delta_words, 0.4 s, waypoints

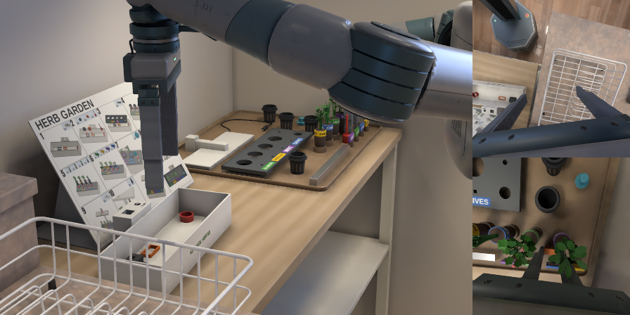R 332 665 2156, 0 100 0, 45 -1 89, 35. L -112 365 1022, 0 100 0, -7 0 -100, 128. Base. Camera 697, -1 33 94, 100 2 0

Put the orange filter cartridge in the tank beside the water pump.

R left 3 up 129 near 7 tipaway 0 close 5 L right 0 B500500500
